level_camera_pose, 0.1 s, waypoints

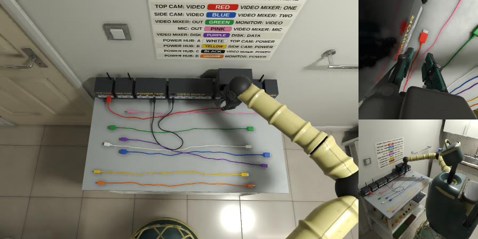R 221 1036 444, -3 99 14, 17 14 -98, 33. Base. Camera 1119, 0 94 33, 100 0 0
R555759361497599514517514402033 B500500500

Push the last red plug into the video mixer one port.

R561764362498599514516514402033 B500500499
